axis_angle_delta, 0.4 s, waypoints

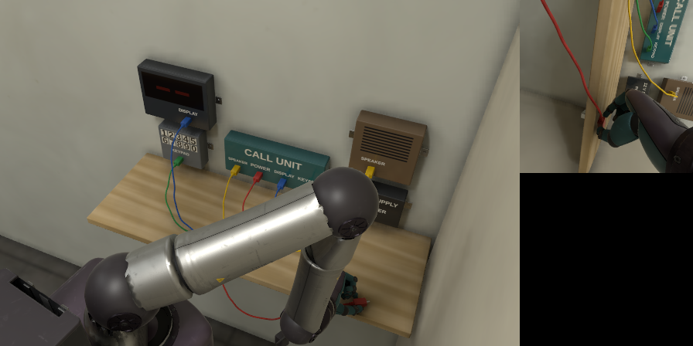R 462 -248 15, 53 -62 -57, 76 65 0, 11, tips 15 29 124, 15 65 125, 6 43 74, -10 40 66, -22 39 59. Base. Camera -195 -396 990, 63 39 -67, 53 -85 1

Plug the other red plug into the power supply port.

position: 0.1 -0.2 -0.3; gripper: 0.8; thumb: 0.0 0.3 0.0; index: 0.0 -0.4 0.0; middle: 0.0 0.0 0.0; ring: 0.0 0.0 0.0; little: 0.0 0.0 0.0
